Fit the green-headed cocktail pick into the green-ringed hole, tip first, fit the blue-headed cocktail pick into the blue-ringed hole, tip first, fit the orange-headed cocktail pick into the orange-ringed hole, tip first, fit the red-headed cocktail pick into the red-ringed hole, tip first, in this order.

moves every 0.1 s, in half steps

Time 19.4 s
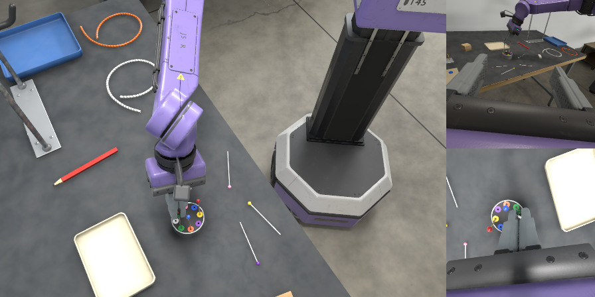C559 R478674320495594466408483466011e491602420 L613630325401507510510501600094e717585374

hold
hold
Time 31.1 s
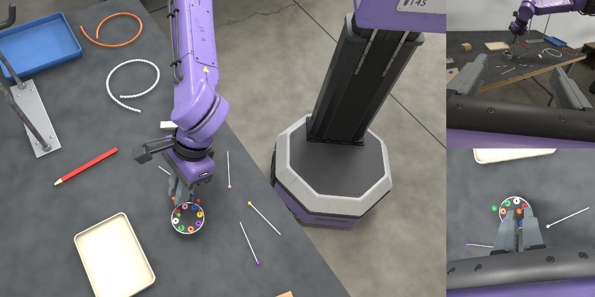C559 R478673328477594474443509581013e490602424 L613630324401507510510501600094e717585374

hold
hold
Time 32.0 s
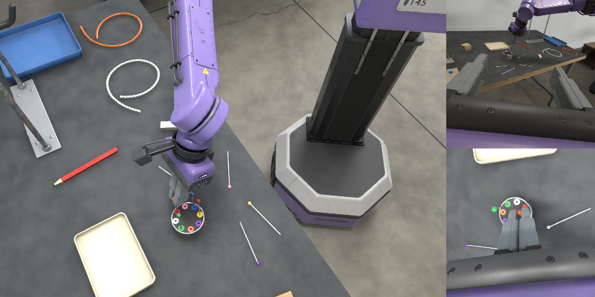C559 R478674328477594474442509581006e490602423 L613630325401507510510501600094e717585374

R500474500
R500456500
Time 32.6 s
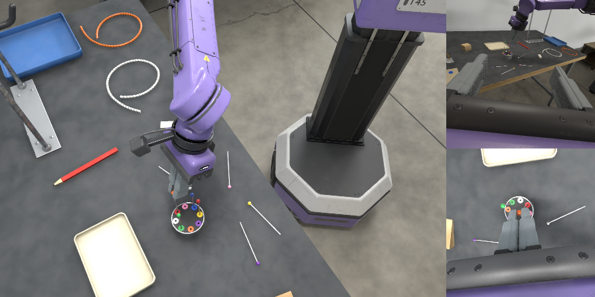C559 R479665327477594474442509581006e490599424 L613630325401507510510501600094e717585374

R537492455
R536500451
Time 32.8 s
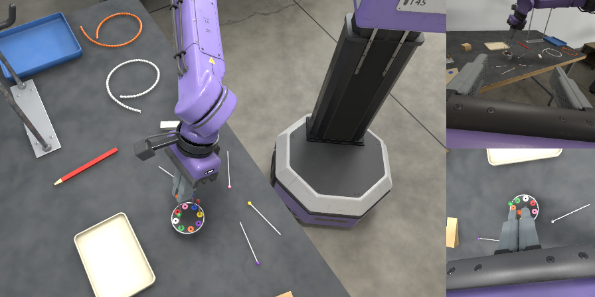C559 R482665324477594474442508581006e492598421 L613630325401507510510501600094e717585374

R529504458
R519510473
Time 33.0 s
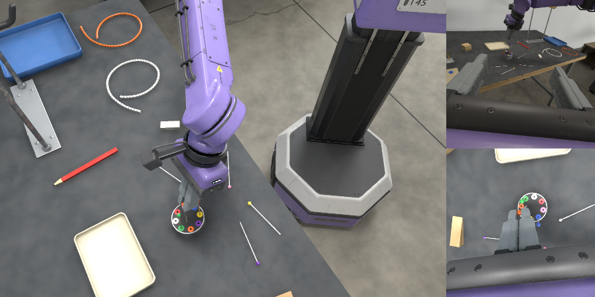C559 R485665320477594474443508581006e493597417 L613630324401507510510501600094e717585374

R509510486
hold
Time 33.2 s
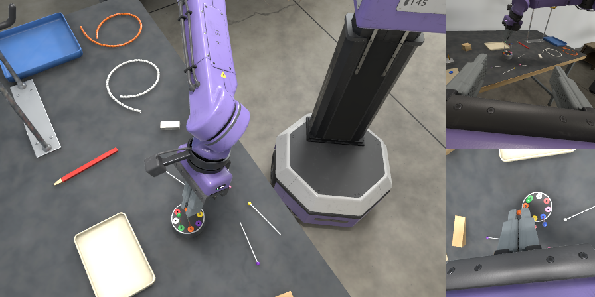C559 R486666318477594474442508581006e494596415 L613630324401507510510501600094e717585374

R500506500
hold
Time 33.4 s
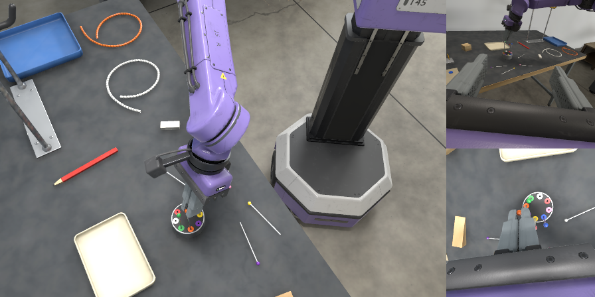C559 R486666318477594474442509581006e494597415 L613630325401507510510501600094e717585374

hold
hold
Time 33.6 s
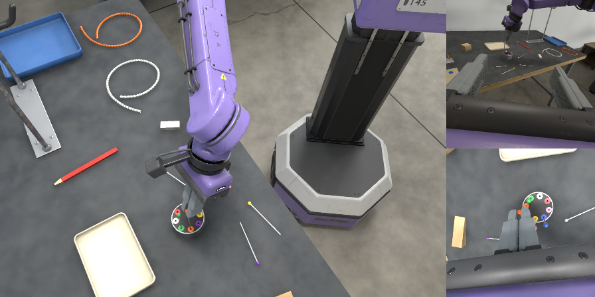C559 R486666318477594474442509581006e494597415 L613630324401507510510501600094e717585374

hold
R500500500
R501502499
R501506499
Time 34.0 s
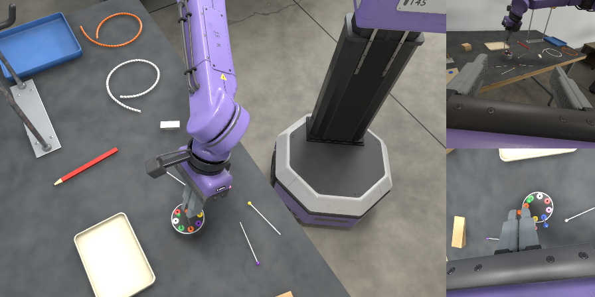C559 R486667318477594474442509581006e494597415 L613630325401507510510501600094e717585374

R501510499
R500512500
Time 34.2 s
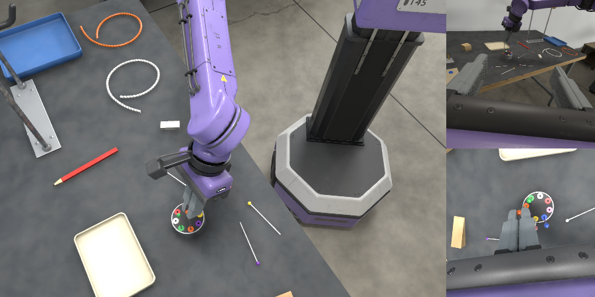C559 R486667318477594474443509581006e494597414 L613630325401507510510501600094e717585374

R500514500
R500514500
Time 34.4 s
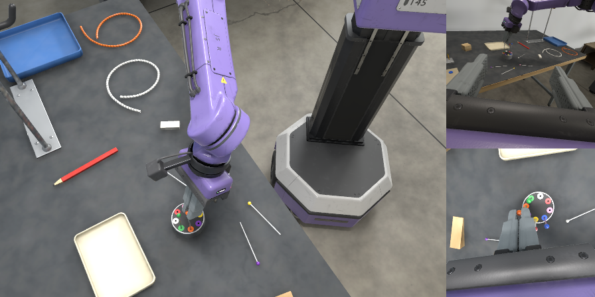C559 R486669318477594474442509581006e494597414 L613630325401507510510501600094e717585374

R500514500
R501514501
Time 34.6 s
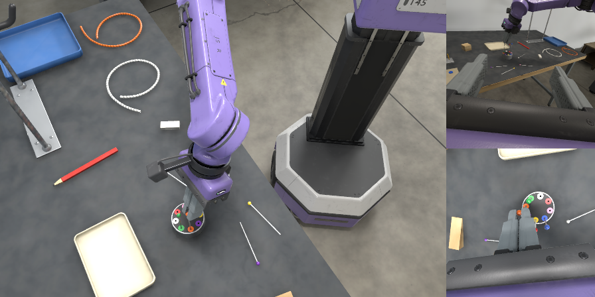C559 R486670318477594474442509581006e494598414 L613630325401507510510501600094e717585374

R501516501
R501516501
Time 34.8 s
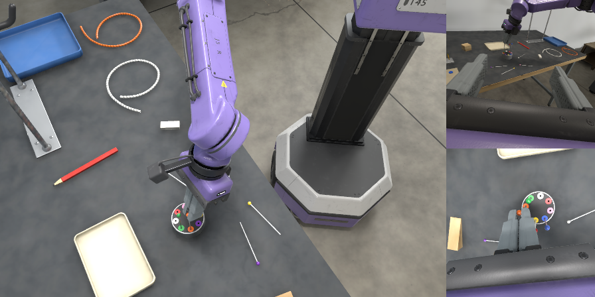C559 R486671318477594474443509581006e494598414 L613630325401507510510501600094e717585374

R500516500
R500514500
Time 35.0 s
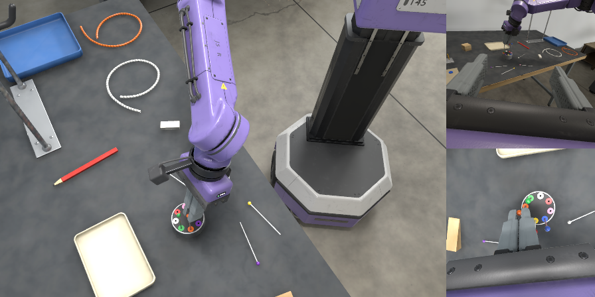C559 R486672318477594474442509581006e494598414 L613630325401507510510501600094e717585374

R500514500
R500512500
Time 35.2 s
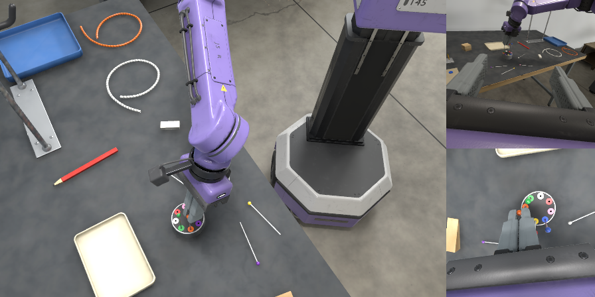C559 R486673318477594474442509581006e494599413 L613630325401507510510501600094e717585374

hold
hold
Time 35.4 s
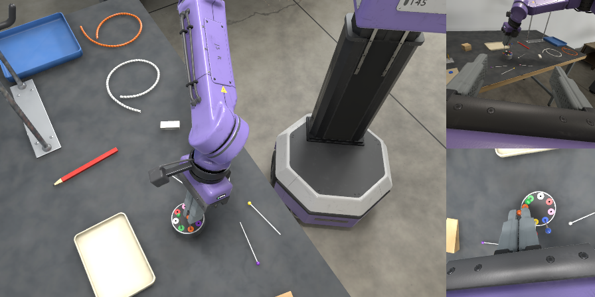C559 R486674318477594474442509581006e494599413 L613630325401507510510501600094e717585374

hold
R500502500500500500510
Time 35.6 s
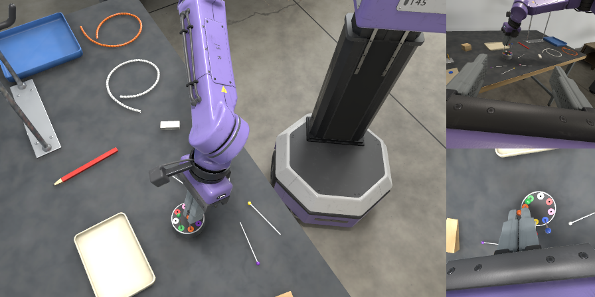C559 R486674318477594474442509581007e494599413 L613630325401507510510501600094e717585374

R500502500500500500507
hold
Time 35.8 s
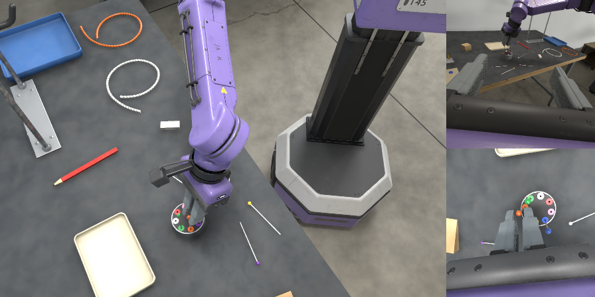C559 R486674318477594474442509581013e494599413 L613630324401507510510501600094e717585374

hold
R503492503
R506480506
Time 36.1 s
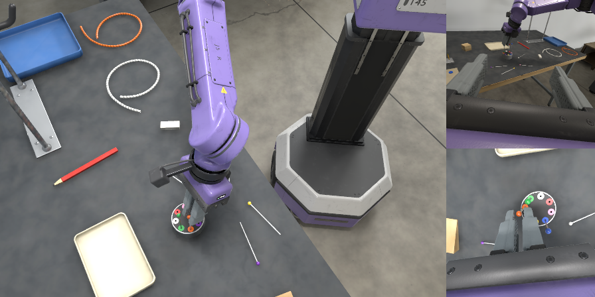C559 R486674318477594474442509581013e494599413 L613630325401507510510501600094e717585374

R507466510499504499500
R510456513499512499500
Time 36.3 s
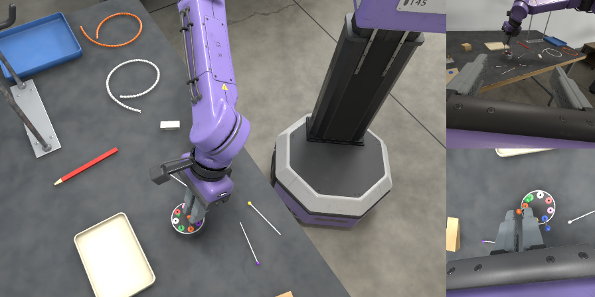C559 R486672319477594474443509581013e494598414 L613630324401507510510501600094e717585374

R511456514497522497500
R513466516496532496500e496496513
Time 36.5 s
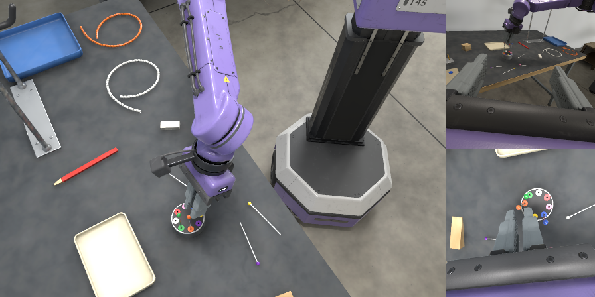C559 R487668320476594474446510584013e494597416 L613630325401507510510501600094e717585374

R514478517494540494500
R517486520494546494500
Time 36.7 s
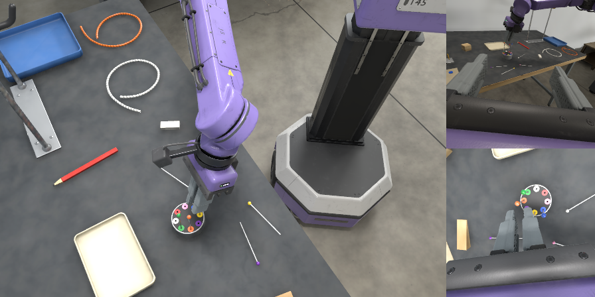C559 R488666321475594475455512589013e493597417 L613630325401507510510501600094e717585374

R520492523494548494500
R522498526494548494500
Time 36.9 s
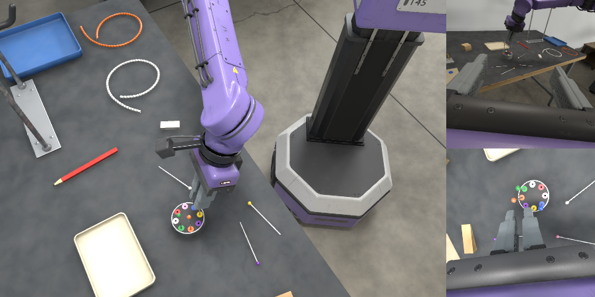C559 R489665323473594477467514593013e493597417 L613630324401507510510501600094e717585374

R522504526494544494500
R518508521496536496500
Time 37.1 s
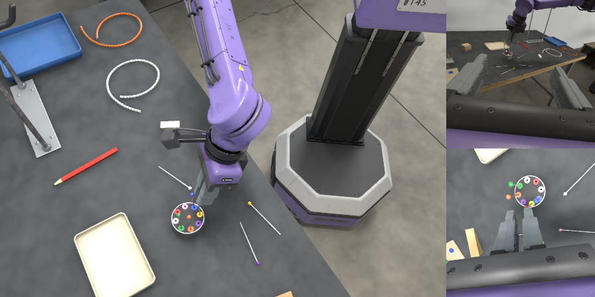C559 R491665325472594479479516597013e493597418 L613630325401507510510501600094e717585374

R513508516496526496500
hold
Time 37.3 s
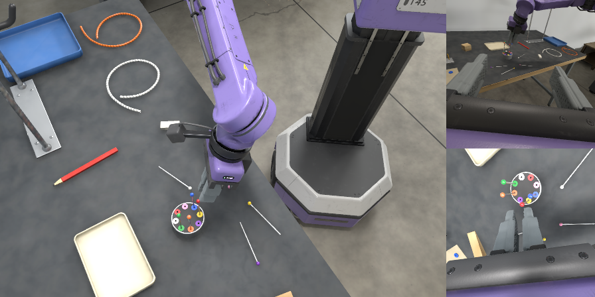C559 R493666326471594480488517598013e493597418 L613630325401507510510501600094e717585374

hold
R501502501500502500500
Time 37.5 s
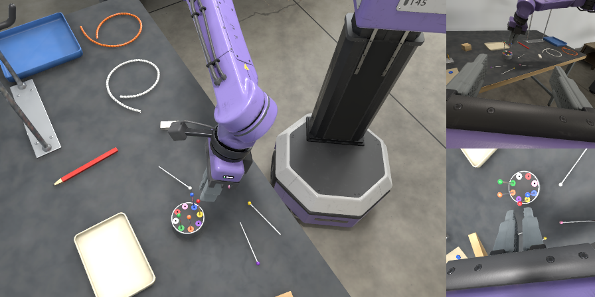C559 R493666327471594480491518598013e493597418 L613630325401507510510501600094e717585374

hold
hold
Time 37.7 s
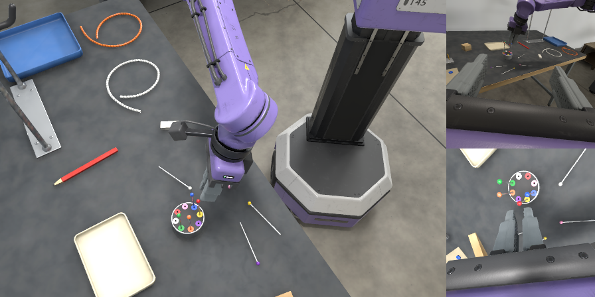C559 R493667327471594480491518598013e493597418 L613630325401507510510501600094e717585374

R496512499
R492524494
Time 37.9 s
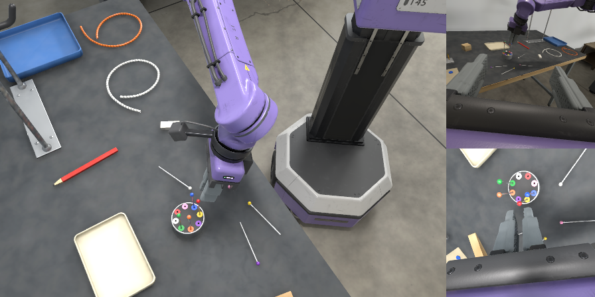C559 R493667327471594480491518598013e493597418 L613630325401507510510501600094e717585374

R487534493
R489538491
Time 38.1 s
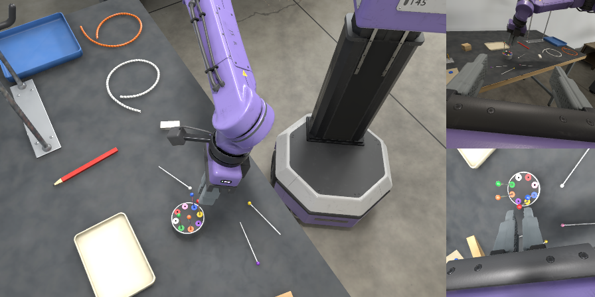C559 R492670326471594480491518598013e493598417 L613630325401507510510501600094e717585374

R492530494
R493522496
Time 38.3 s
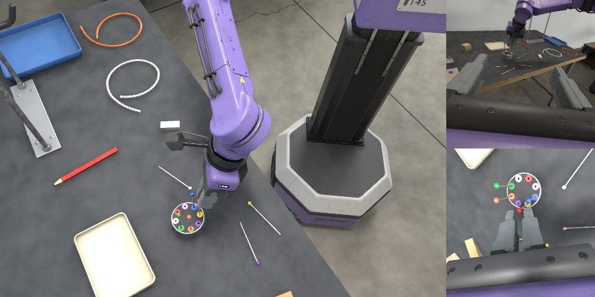C559 R491673325471594480491518598013e493599416 L613630324401507510510501600094e717585374

hold
hold
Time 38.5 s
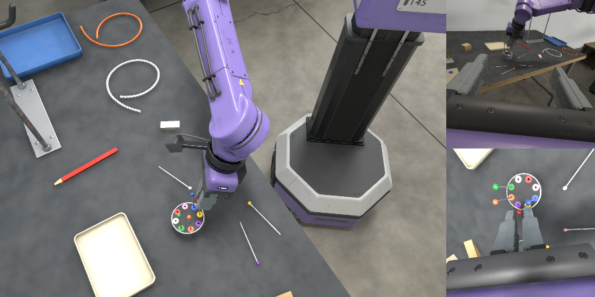C559 R491674325471594480491518598013e493599416 L613630325401507510510501600094e717585374

hold
R500500500500500500487
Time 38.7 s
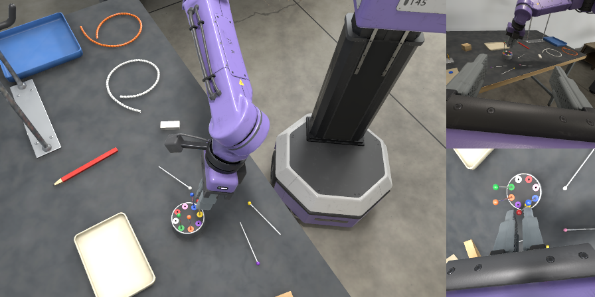C559 R491674325471594480491518598013e493599416 L613630325401507510510501600094e717585374

hold
hold
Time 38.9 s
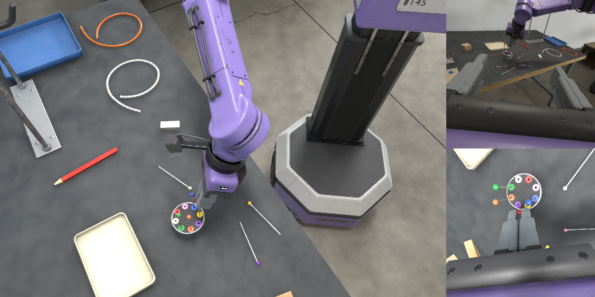C559 R491674325471594480491518598006e493599416 L613630325401507510510501600094e717585374

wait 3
R500488500
R500476500
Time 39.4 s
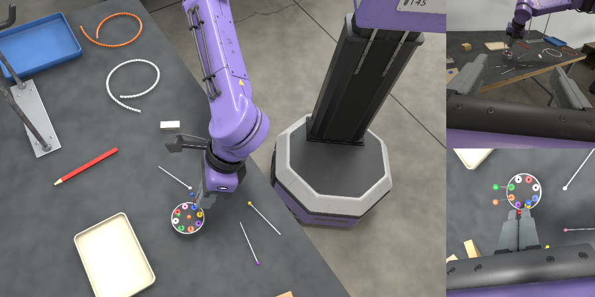C559 R490673325471594480491518598006e493599416 L613630324401507510510501600094e717585374

R500456500
R499448501
